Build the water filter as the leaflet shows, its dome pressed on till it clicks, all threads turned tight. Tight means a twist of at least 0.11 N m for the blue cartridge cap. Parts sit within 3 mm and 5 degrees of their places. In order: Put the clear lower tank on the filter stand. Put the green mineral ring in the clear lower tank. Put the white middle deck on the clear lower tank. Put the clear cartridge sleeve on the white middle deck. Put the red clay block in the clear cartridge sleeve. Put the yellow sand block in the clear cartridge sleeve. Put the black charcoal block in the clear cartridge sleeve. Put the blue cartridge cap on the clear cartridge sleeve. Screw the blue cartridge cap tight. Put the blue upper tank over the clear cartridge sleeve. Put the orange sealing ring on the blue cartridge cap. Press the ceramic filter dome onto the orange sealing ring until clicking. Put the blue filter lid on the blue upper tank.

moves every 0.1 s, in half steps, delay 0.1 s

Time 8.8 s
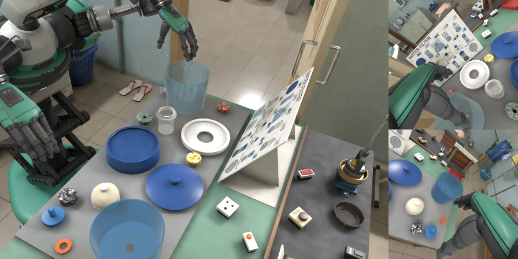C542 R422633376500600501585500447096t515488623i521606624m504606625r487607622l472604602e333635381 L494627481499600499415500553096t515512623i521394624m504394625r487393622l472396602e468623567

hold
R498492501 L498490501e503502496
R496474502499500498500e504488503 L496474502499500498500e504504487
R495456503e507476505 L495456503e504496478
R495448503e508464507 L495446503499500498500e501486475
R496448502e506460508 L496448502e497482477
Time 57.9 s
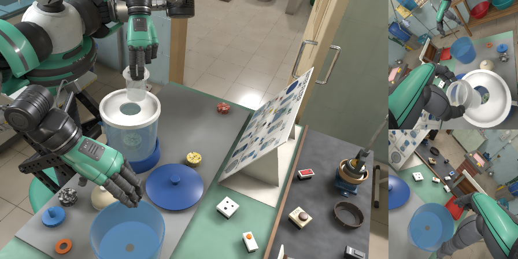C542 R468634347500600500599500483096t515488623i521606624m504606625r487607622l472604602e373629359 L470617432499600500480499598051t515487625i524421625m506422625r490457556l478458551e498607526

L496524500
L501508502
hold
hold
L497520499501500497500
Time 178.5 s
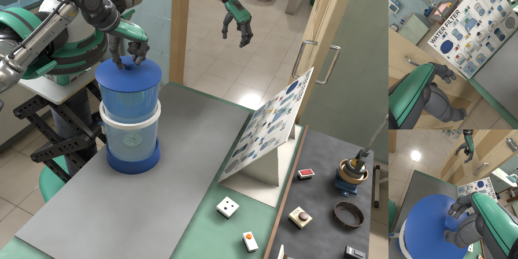C542 R466611429496600501573502568033t515523624i524571626m506570625r490542558l479540552e394611376 L549632522500600500424500565066t515494624i524413625m506413625r490460566l479461560e482609602

R500472500
R500462491t500496500i499504500m500504500r500501503l501500503
R502470471499502498500t500490500i499509500m500510500r500500502l501500502
R505486445499508498500t500485500i500514500m500515500r500500502
R508502413500518500500t500483500i500516500m500517500l500500502
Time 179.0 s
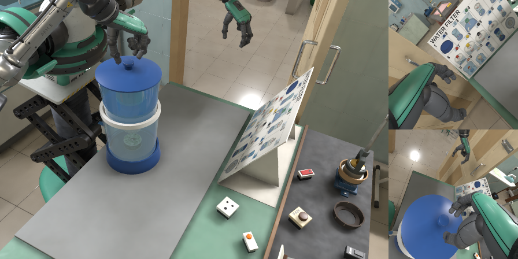C542 R466605425497600501574501567046t515517624i523577626m506578625r490541564l479539558e396610377 L549632522500600499424500565066t515494624i524413625m506413625r490460566l479461560e482609602

R505520392500528500500i500512500
R504536388500538500500r500499501
R500548394498544501500
R497554398497544499500
R495556399497544499500
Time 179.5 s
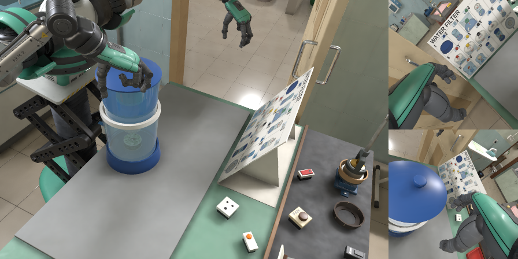C542 R467614397497600502591502541074t514502624i524592626m506592625r490540566l478539559e383613376 L549632522500600500424500565066t515494624i524413625m506413625r490460566l479461560e482609602

R495558399497546499500
R497556398498546501500
R496552396498544501500
R495546394497542499500
R495540390497536499500
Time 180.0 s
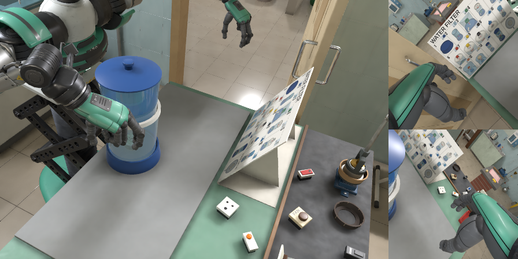C542 R466629369498600502600502500075t514502624i524592626m506592625r490540566l478539559e369616377 L549632522500600500424500565066t515494624i524413625m506413625r490460566l479461560e482609603

R496532396498526501500
R500520419500514500500
R499512445499506498500
R500504476497502499500
hold
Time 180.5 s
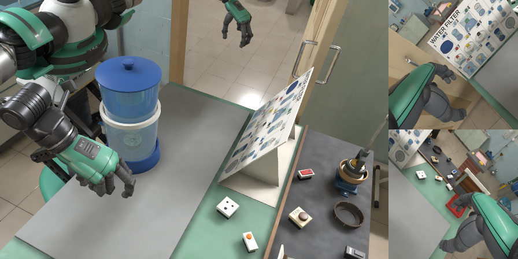C542 R465635347498600502598502483075t514502624i524592626m506592625r490540566l478539559e370617377 L549632522500600500424500565066t515494624i524413625m506413625r490460566l479461560e482609603

hold
hold
hold
hold
hold
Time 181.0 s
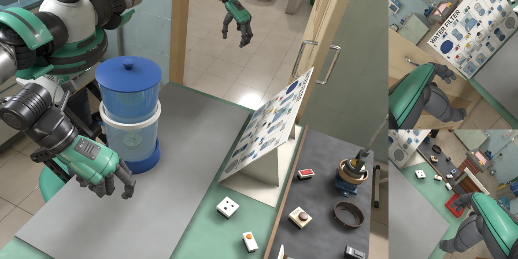C542 R465635347498600501598502483075t514502624i524592626m506592625r490540566l478539559e370617377 L549632522500600500424500565066t515494624i524413625m506413625r490460566l479461560e482609602

hold
hold
hold
hold
hold
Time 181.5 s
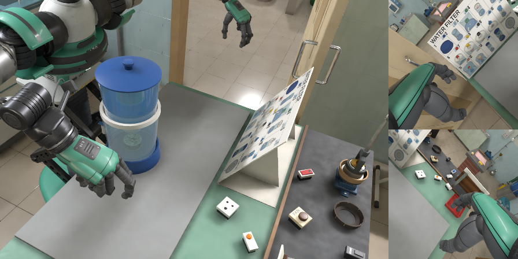C542 R465635348498600501599502483075t514502624i524592626m506592625r490540566l478539559e370617377 L549632522500600500424500565066t515494624i524413625m506413625r490460566l479461560e482609602

done
